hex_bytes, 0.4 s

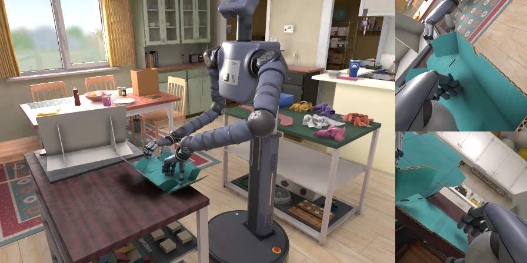R -250 642 1356, -46 74 -49, -50 -67 -54, 50, tips 15 14 124, 21 79 125, 4 79 126, -13 80 122, -27 82 109. L -113 632 1133, -13 99 -6, 52 2 -85, 78, tips 13 1 124, 21 -92 125, 4 -92 125, -12 -92 121, -27 -94 107. Base. Camera 1468, -1 34 94, 100 2 0

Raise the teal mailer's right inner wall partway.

87EA9663C80A95569A7A78008008008008008008008008008008008008008008008008008008008008003B2800800800800800800800800800800800800800800800800800800
